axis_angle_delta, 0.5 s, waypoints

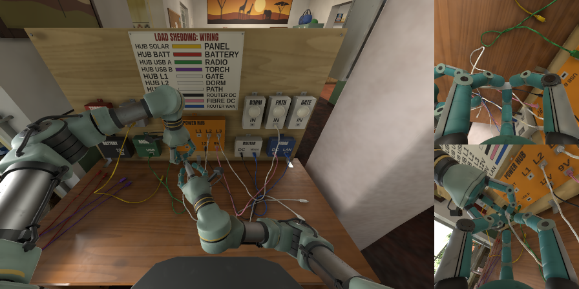R 488 106 237, 90 43 1, 8 -15 -99, 31, tips 0 -23 147, 20 12 147, -20 12 147. L 546 146 222, 3 0 -100, 66 75 2, 12, tips 0 14 131, 11 -6 131, -13 -7 132. Base. Head 0 36. Camera 114 1 609, 81 0 -59, 0 -100 0

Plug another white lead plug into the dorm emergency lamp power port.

right position: 3.0 2.0 -1.1; rotation: 0.39 -0.77 0.50 5.0; gripper: 1.0; thumb: 0.0 0.8 -0.1; index: -0.8 -0.4 -0.2; middle: 0.8 -0.5 -0.2
left position: 0.0 0.0 0.0; gripper: 0.0; thumb: 0.0 -0.2 -0.1; index: -0.2 -0.2 0.0; middle: 0.6 0.6 -0.5
